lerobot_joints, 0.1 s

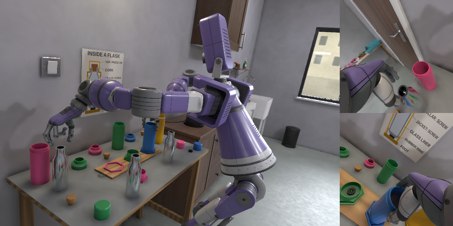R joints 126 15 -110 121 -127 81 -69, 435 41 165, 0 -1 -100, 100 5 0, 65, tips 14 7 125, 24 87 125, 6 87 125, -10 42 56. L joints 126 78 -104 88 55 -84 88, 486 572 211, 0 0 -100, -25 -97 0, 48, tips 15 -15 125, 24 -78 126, 7 -78 125, -10 -41 66. Torso joints 431. Base. Camera -246 1052 571, 47 -85 -24, -85 -51 13
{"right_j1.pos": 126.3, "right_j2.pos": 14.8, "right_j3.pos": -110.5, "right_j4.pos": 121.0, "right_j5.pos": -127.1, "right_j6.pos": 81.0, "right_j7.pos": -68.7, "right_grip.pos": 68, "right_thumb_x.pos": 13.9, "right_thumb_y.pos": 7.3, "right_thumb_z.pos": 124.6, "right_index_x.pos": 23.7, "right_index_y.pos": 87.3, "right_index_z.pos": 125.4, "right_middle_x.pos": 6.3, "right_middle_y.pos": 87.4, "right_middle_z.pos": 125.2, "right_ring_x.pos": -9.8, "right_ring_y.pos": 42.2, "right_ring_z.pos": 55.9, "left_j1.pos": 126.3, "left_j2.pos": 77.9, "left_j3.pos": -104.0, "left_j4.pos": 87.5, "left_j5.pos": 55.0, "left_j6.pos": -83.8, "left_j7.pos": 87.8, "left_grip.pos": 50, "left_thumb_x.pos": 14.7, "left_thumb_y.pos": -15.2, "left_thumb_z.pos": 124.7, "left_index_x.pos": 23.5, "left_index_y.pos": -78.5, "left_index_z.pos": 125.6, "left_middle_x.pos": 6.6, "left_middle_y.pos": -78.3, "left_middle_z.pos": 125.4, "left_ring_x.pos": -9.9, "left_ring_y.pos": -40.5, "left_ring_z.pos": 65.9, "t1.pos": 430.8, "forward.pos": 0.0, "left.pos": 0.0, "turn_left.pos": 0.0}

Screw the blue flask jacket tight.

{"right_j1.pos": 125.8, "right_j2.pos": 13.9, "right_j3.pos": -110.2, "right_j4.pos": 120.3, "right_j5.pos": -126.3, "right_j6.pos": 83.1, "right_j7.pos": -66.1, "right_grip.pos": 53, "right_thumb_x.pos": 16.5, "right_thumb_y.pos": 34.4, "right_thumb_z.pos": 121.6, "right_index_x.pos": 22.4, "right_index_y.pos": 74.3, "right_index_z.pos": 125.6, "right_middle_x.pos": 6.0, "right_middle_y.pos": 73.1, "right_middle_z.pos": 123.0, "right_ring_x.pos": -9.8, "right_ring_y.pos": 41.9, "right_ring_z.pos": 56.6, "left_j1.pos": 126.3, "left_j2.pos": 77.9, "left_j3.pos": -104.0, "left_j4.pos": 87.5, "left_j5.pos": 55.0, "left_j6.pos": -83.8, "left_j7.pos": 87.9, "left_grip.pos": 50, "left_thumb_x.pos": 14.8, "left_thumb_y.pos": -15.0, "left_thumb_z.pos": 124.8, "left_index_x.pos": 23.5, "left_index_y.pos": -77.8, "left_index_z.pos": 125.5, "left_middle_x.pos": 6.6, "left_middle_y.pos": -77.6, "left_middle_z.pos": 125.3, "left_ring_x.pos": -9.9, "left_ring_y.pos": -40.5, "left_ring_z.pos": 66.0, "t1.pos": 430.8, "forward.pos": 0.0, "left.pos": 0.0, "turn_left.pos": 0.0}
